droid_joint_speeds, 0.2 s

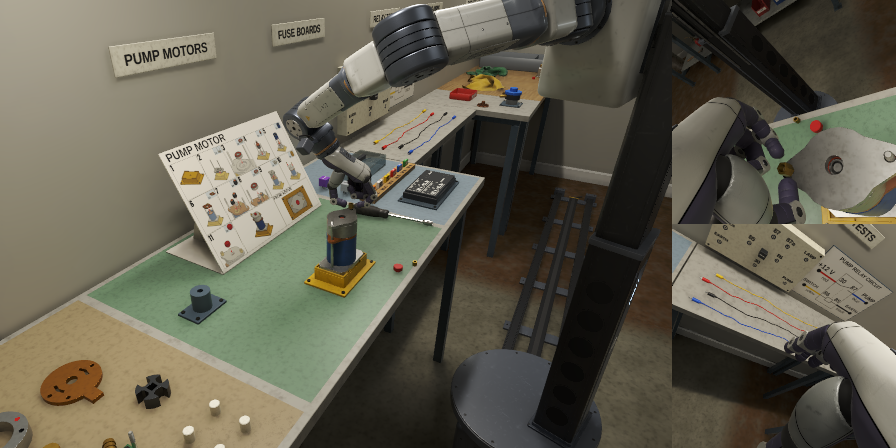R joints -47 65 93 129 93 -98 14, 305 -470 496, 0 0 -100, 100 0 0, 96, tips 15 -12 123, 21 106 124, 4 106 125, -13 107 122, -28 104 102. L joints 69 76 -101 85 113 -87 -142, 341 473 149, 0 0 -100, 81 59 0, 10, tips 17 -29 107, 17 -65 108, 6 -43 74, -10 -41 65, -21 -40 59. Torso joints 901. Camera -264 1165 608, 60 -64 -48, -73 -69 0

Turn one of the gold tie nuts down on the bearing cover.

[0.00, -0.01, 0.00, -0.01, 0.00, 0.00, -0.01, 0.00, 0.000, 0.000, 0.000, 0.000, 0.000, 0.000, 0.000, 0.000, 0.000, 0.000, 0.000, 0.000, 0.000, 0.000, 0.000, -0.25, 0.35, 0.15, 0.00, 0.72, 0.72, 1.00, 0.89, 0.000, 0.000, 0.000, 0.000, 0.000, 0.000, 0.000, 0.000, 0.000, 0.000, 0.000, 0.000, 0.000, 0.000, 0.000, 0.000]
